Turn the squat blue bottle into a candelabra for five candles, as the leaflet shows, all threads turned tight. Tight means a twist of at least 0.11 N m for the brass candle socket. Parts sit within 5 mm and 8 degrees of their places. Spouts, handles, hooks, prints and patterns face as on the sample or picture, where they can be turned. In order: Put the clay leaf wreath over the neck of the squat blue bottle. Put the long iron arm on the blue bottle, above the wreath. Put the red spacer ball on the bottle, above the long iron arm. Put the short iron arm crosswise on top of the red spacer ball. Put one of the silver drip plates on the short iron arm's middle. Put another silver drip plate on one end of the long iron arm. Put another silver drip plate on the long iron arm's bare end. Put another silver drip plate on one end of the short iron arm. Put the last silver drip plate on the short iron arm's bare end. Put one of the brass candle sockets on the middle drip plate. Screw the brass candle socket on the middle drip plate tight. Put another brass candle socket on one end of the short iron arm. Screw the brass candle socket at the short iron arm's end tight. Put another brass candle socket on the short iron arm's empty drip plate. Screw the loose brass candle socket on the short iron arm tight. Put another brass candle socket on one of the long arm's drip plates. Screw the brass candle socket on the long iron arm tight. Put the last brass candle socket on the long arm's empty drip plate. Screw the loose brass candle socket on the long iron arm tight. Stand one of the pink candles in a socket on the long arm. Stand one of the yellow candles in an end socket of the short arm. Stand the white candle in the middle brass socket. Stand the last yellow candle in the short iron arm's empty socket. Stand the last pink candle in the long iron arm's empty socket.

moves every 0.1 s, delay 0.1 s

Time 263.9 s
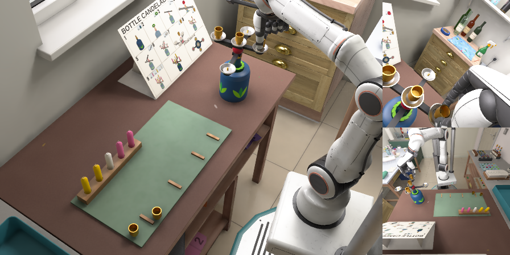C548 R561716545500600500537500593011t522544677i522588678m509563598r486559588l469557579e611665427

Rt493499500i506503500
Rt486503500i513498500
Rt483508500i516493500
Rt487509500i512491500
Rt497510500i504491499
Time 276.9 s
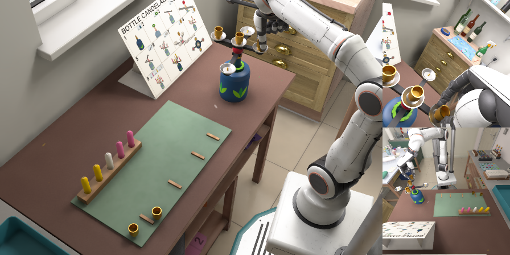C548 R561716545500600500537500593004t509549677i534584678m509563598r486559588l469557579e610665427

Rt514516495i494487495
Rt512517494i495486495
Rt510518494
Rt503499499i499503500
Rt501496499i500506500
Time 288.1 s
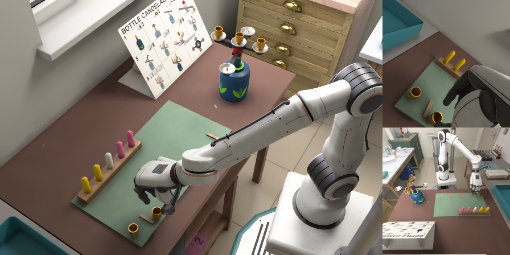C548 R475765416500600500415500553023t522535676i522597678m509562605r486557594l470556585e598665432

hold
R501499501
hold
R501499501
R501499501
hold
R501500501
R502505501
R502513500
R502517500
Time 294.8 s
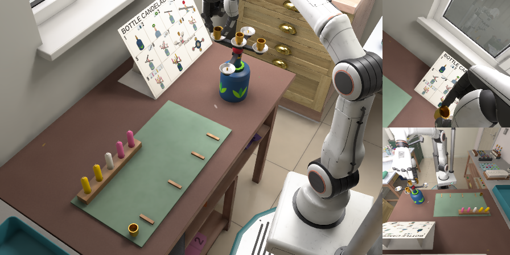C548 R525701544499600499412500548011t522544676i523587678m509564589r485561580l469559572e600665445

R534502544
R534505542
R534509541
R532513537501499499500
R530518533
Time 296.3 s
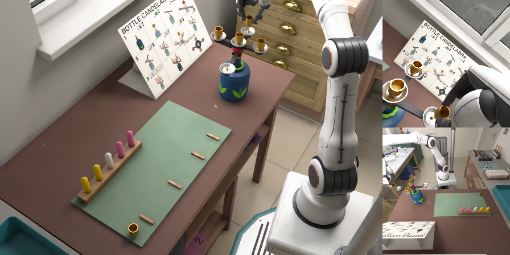C548 R555717581500600500411500546011t522544676i523587678m509564589r485561580l469559572e601672470

R500502497
R499503496
R499504497
R500504498
R500504498
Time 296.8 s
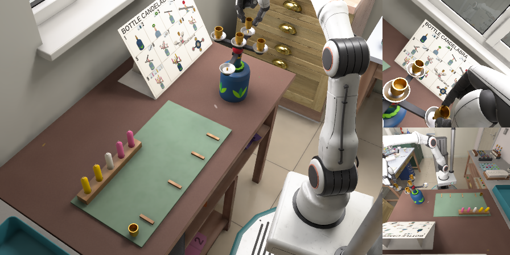C548 R554719580500600500411500546011t522544676i523587678m509564589r485561580l469559572e601672469

R500504498
R500504499
R500504499
R500505499
R500505498t503514496i501487496
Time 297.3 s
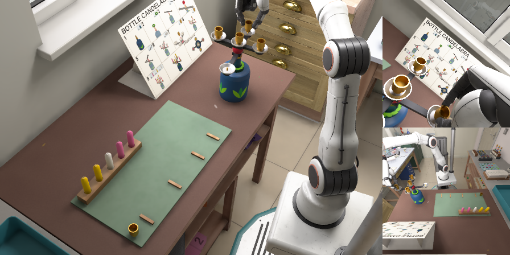C548 R554721580500600500411500546011t522544676i523587678m509564589r485561580l469559572e601672469

R500504499
R500501499
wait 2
R500500498t501508498i501492498
R500499497t500501500i500499500
Rt500499500i500501500
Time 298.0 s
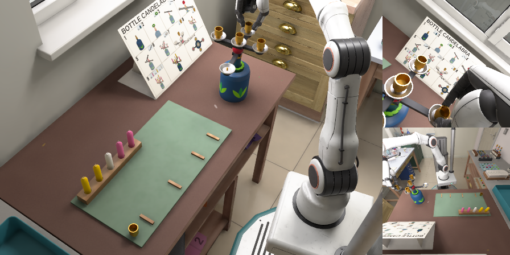C548 R554723580500600500411500546011t522544676i522588678m509564589r485561580l469559572e601671468

Rt501498500i500501500
R500500498t501498500i500501500
Rt500497500i500502500
Rt500498500i500502500
Ri500502499
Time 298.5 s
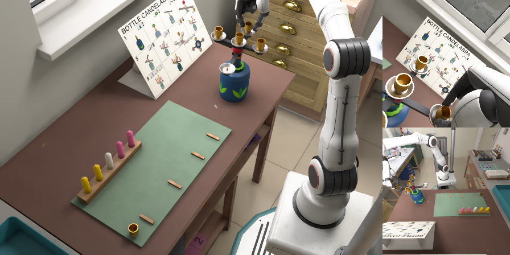C548 R554723579500600500411500546016t522540676i522591678m509564589r485561580l469559572e601671468

R500498498t500499500i500502500m500498506r500499502l501498504
R500498497i500502500m500499506r501497509l500498504
Rt499498500i499502500m500498511r501499507l500497508
Rt499499501m500500507r501499504l500499505
Rm500501506r500500503l500500504
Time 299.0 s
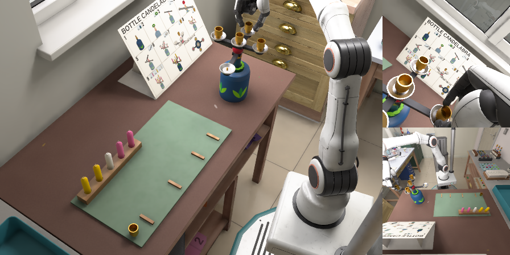C548 R554723579500600500411500546019t522539676i521595678m509562598r486559587l469556579e601671467

Rm499500503l501500502
Rt500505500i500496500m499500505r499499506l501499504
Rt500506500
Rt500506500i500496500m500500503
Rt500505500i500496500
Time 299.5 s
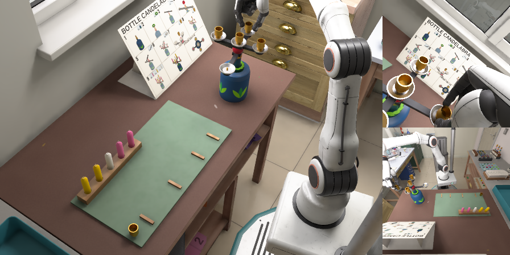C548 R554723579500600500411500546013t521543677i521593678m509562604r486557593l469555584e601671467

Rt500501500i500496500
Rt500499499i500499500
Rt501506498i501495499m500500499r500500499
Rt501513497i502490497m500500496r500500496l501501497
Rt501517496i502486496m500500495l501501496
Rt501515496m500500495r500500496
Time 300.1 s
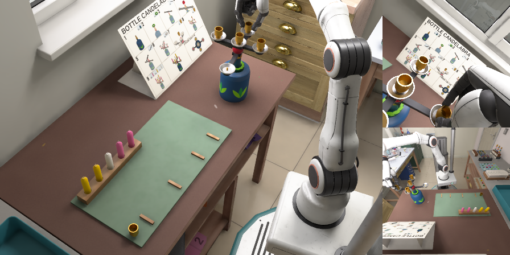C548 R554723579500600500411500546009t522546676i522590678m509562602r486557591l470556582e601671467

Rt501515496i502486496m500500495r500500496l501501496
Rm500500496r500501496
Rm500500496r500501496l501501497
Rm500500496r500501496l500501497
hold
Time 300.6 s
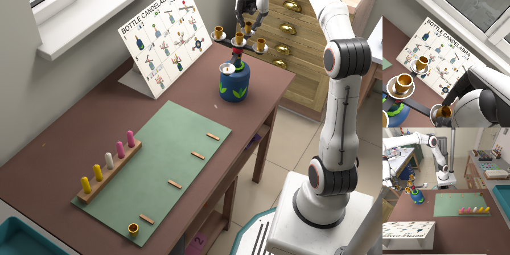C548 R555723579500600500411500546009t522546677i522590678m509562595r486558585l470557577e601671467

Rm500500496r500501496l500501497
hold
Rm500501497r500501497l500501498
hold
Rm500502498r499502499
hold
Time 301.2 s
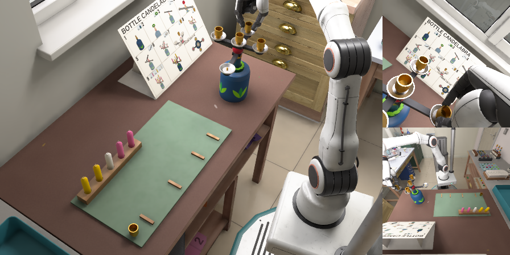C548 R554723579500600500411500546010t522546677i522590678m509564589r486560580l469559573e601671467

hold
Rt501508498i501492498m500499502r500499501l500500501
Rt500496500i500504500m500499504r501498503l500499502
Rt498495500i502505500m500499505r501498504l501499503
Rt492498500i508502500m500500504l501499503
Rt485503500i514497500m500500503r500500503l501500503
Rt483508500i516492500m500500502
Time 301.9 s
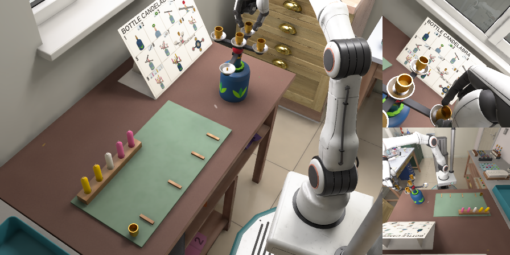C548 R554723579500600500411500546015t516542677i528593678m509563594r487558584l469558576e601671467

Rt489509500i511491500m500500502r500500502
Rt499511500i502490499m500500502l500500501
Rt508514499i495487497r500500502
Rt512516498i492485496m500500502l500499501
Rt514511499i495491497
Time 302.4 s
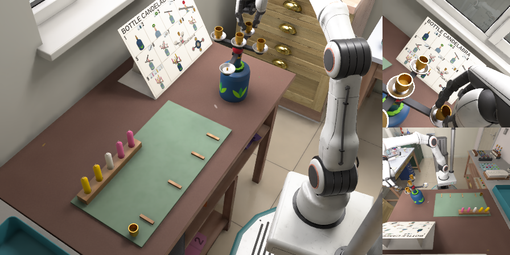C548 R555723579500600500411500546000t504552677i539580677m509563597r487558587l469558578e601671467

Rt514510498i495492496l501500501
Rt515511497i494492496
Rt515512497i493491496
Rt515513496i492490496r500499501
Rt515515495i493489495
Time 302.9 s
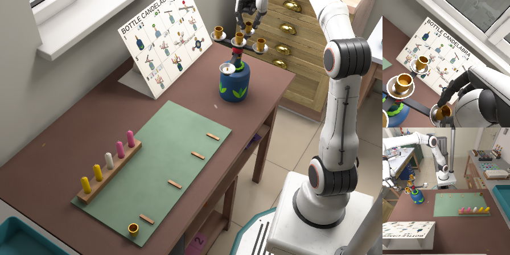C548 R555723579500600500411500546005t510548678i533585678m509563598r487558588l470558579e601671467

Rt514516494i493488495m500500501
Rt513517494i495486495l500500501
hold
Rt503500499i498502500
Rt501497499i499505500
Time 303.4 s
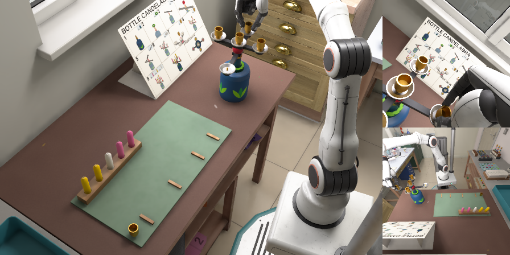C548 R554723579499600500411500546010t523545677i522589678m509563599r487557589l470558580e601671467

Rt499496499i499505500
Rt494498500i504503500
Rt486501500i512499500
Rt481507500i517494500
Rt484509500i515491500
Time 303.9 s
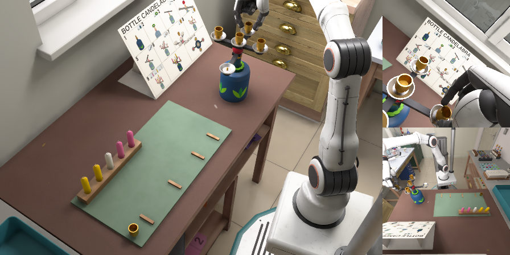C548 R554723579500600500411500546014t513543677i530593678m509563599r487557589l470558580e601671467

Rt494510500i506490499
Rt505513499i498488498
Rt512515498i493485496
Rt514511499i494490497
Rt514510499
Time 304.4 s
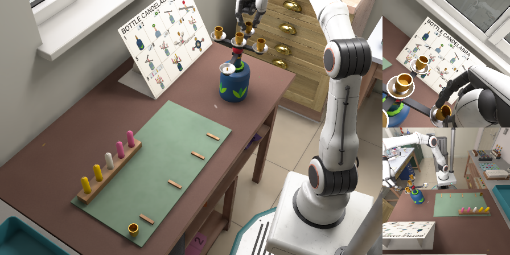C548 R555723579500600500411500546000t504553677i538581677m509563599r487557589l470558580e601671467

Rt514510498i494491496
Rt514511497i493491496
Rt515512496i493490495
Rt515514495i493489495
Rt514516495i493488495
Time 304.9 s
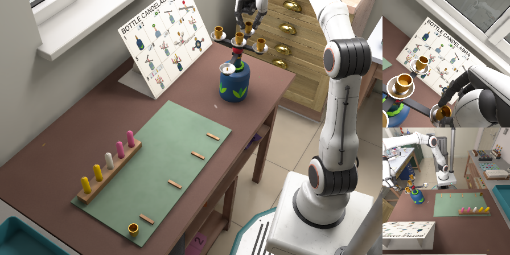C548 R554723579500600500411500546006t512547677i532586678m509563599r487557589l470558580e601671467

Rt513517494i494487495
Rt511518494
Rt504501499i497501500
R500499498t502498499i498503500
Rt502496499i499505500
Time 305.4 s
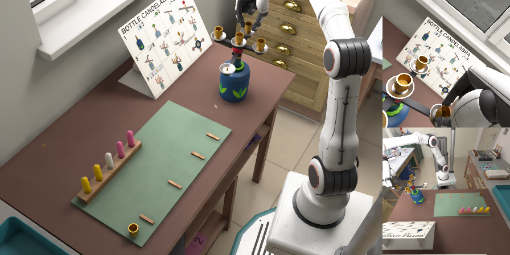C548 R554723579500600500411500546011t522544677i522590678m509563599r487557589l470558580e601671467

Rt498497500i502504500
Rt490500500i509501500
Rt482505500i515496500
Rt482509500i517491500
Rt489510500i510491500
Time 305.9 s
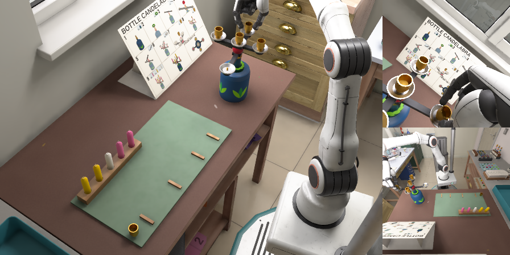C548 R554723579500600500411500546012t509544677i534591678m509563599r487557589l470558580e601671467

Rt501512500i501489499
Rt510514499i494486497
Rt513516498i493485496
Rt513510499i494491497
Rt514510498
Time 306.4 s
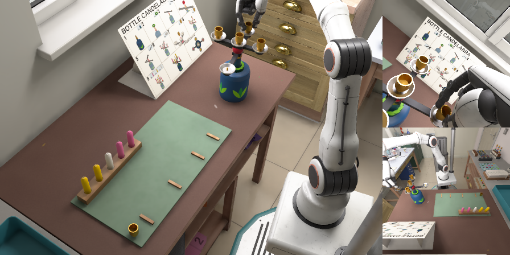C548 R555723579500600500411500546000t505553677i538580678m509563599r487557589l470558580e601671467

Rt515510497i494492495
Rt515512496i493491495
Rt515513495i492490495
Rt515515495i492489495
Rt514516494i494487495
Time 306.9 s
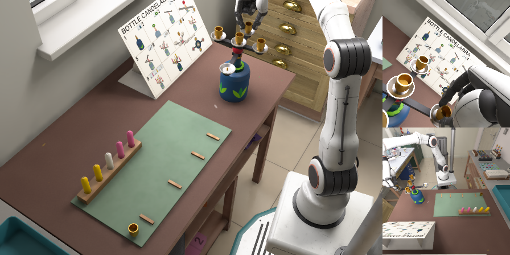C548 R554723579500600500411500546007t514547677i530587678m509563599r487557589l470558580e601671467

Rt512517494i496486495
Ri499485496
Rt503499500i498502501
Rt501496500i499505501
Rt500496500i500505500
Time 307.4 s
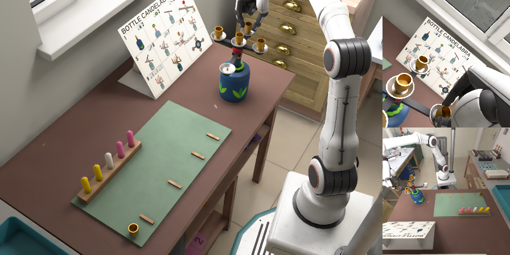C548 R554723579499600500411500546011t523545677i522591678m509563599r487557589l470558580e601671467

Rt493498499i506502499
Rt485502500i513498500
Rt481508500i517493500
Rt486510500i513491500
Rt496511500i505490499
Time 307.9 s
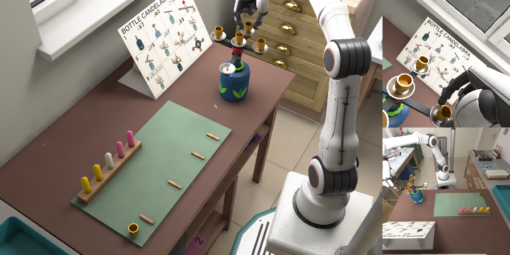C548 R554723579500600500411500546009t505546677i538589678m509563599r487557589l470558580e601671467

Rt506513499i496487497
Rt512515498i493485496
Rt514510499i494491497
Rt514510499
Rt514510498i494491496
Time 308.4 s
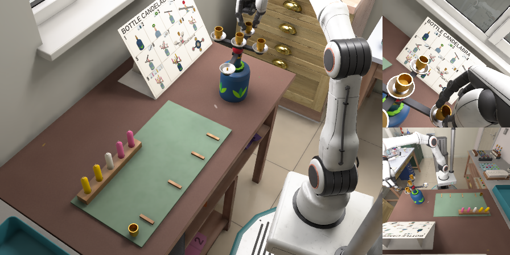C548 R555723579500600500411500546000t505552677i537581678m509563599r487557589l470558580e601671467

Rt514512497i493491496
Rt515512496i492490495
Rt516514495i493489495
Rt515515494i494487495
Rt513517494i495486495
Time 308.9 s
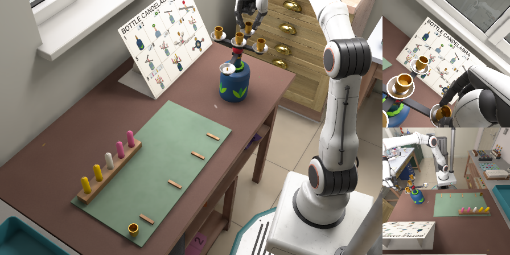C548 R554723579500600500411500546008t515546677i528588678m509563599r487557589l470558580e601671467

Rt510518494
Rt503500499i497502500
Rt501497499i499504500
Rt500496499i499505500
Rt496497500i503503500
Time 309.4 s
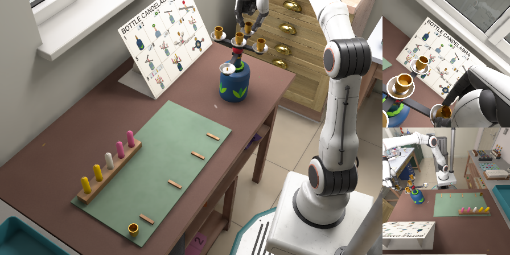C548 R554723579499600500411500546013t523543676i521592678m510563599r487557589l470558580e601671467

Rt488500500i511500500
Rt482506500i517495500
Rt482510500i516491500
Rt491510500i508491499
Rt503512499i499489498
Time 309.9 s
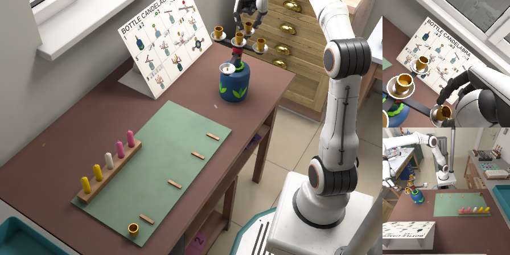C548 R554723579500600500411500546006t503548677i541587678m509563599r487557589l470558580e601671467

Rt511515498i493486496
Rt513515498i493486496
Rt513510499i494491497
Rt514510499i494491497
Rt515510497i494491496
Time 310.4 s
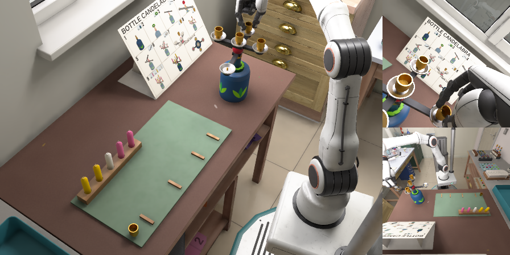C548 R555723579500600500411500546000t506552677i537582678m509563599r487557589l470558580e601671467

Rt515512496i493490495
Rt515513495i492490495
Rt515515495i493488495
Rt514517495i494487496
hold
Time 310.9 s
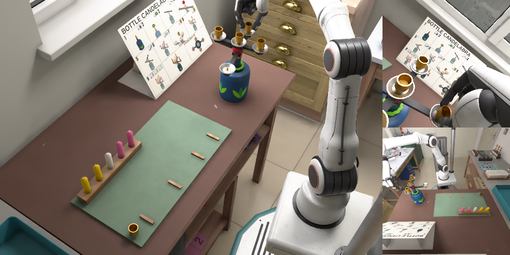C548 R554723579500600500411500546009t517546677i526588678m509563599r487557589l470558580e601671467

Rt509518494
Rt502498499i498503500
Rt501495499i498505500
Rt498496500i500505500
Rt491499500i507502500
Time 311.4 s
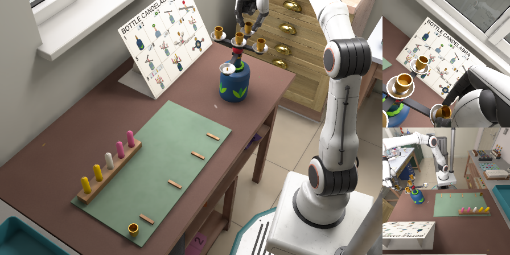C548 R554723579499600500411500546014t523543676i521593678m510563599r487557589l470558580e601671467

Rt484504500i515497500
Rt482509500i518492500
Rt488510500i512491500
Rt498511499i502490498
Rt508513499i495487497
